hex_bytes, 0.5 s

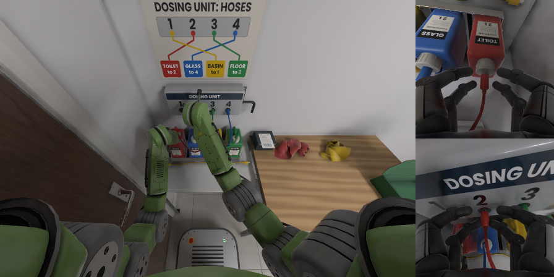R -52 462 542, -6 60 80, 99 14 -3, 37, tips 18 -27 131, 18 27 131, -18 14 144, -18 -14 144. L -193 608 477, -4 80 60, -100 2 -9, 37, tips 18 26 131, 18 -26 131, -18 -23 146, -18 23 146. Base. Head 0 52. Camera 841, 0 79 62, 100 0 0

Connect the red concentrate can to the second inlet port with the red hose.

800800800800800800B49800800800800800800800981864800683860800800800800800800B5E800800800800800800800800800800800800800800800800800
